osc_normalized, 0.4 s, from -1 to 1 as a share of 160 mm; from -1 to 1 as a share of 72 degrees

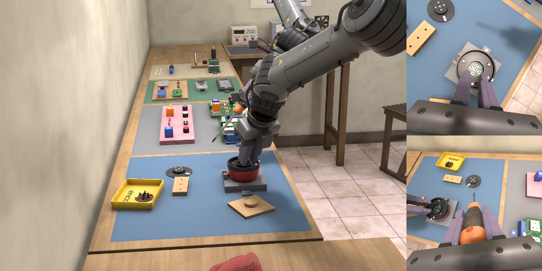R 315 -137 172, 67 23 -71, 32 -95 -1, 33. L 337 46 80, 17 -42 -89, -92 -39 0, 19. Base. Camera 506 1176 544, -5 -94 -33, -100 7 -4

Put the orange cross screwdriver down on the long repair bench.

[0.000, 0.000, 0.000, 0.000, 0.000, 0.000, 0.58, 0.000, 0.000, 0.000, 0.000, 0.000, 0.000, 0.60, 0.000, 0.000, 0.000]
